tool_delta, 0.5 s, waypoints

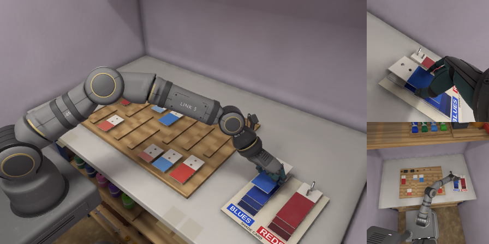R 220 596 501, 19 96 18, 69 0 -72, 33, tips 13 8 104, 12 69 105, 5 37 53. Base. Camera 651, -2 62 79, 100 4 0

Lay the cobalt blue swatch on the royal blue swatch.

R499500505500500500485t501515498i501485498m500500500 B500500500
